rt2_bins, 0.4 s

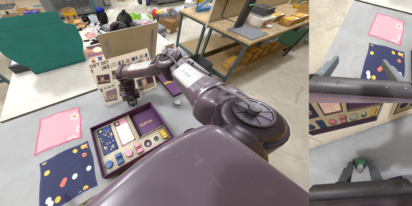R 589 -261 23, 0 -1 -100, -43 -90 1, 38. L 411 403 237, 64 0 -77, 0 -100 0, 110. Base. Head -41 53. Camera 112 -49 698, 45 -39 -80, -66 -75 0

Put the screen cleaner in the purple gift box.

0 128 128 124 128 129 129 173 128 128 128 128 128 128 0 128 128 128 128 128
